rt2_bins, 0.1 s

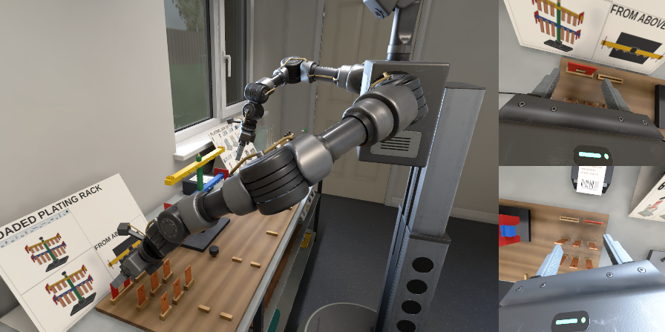R 616 -179 227, 30 6 -95, 28 -96 2, 76. L 684 513 108, 67 -5 -74, -8 -100 0, 78. Base. Camera 195 1021 654, 28 -89 -36, -95 -30 1

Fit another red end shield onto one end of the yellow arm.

0 128 128 128 128 128 128 78 133 128 122 127 127 128 74 128 128 128
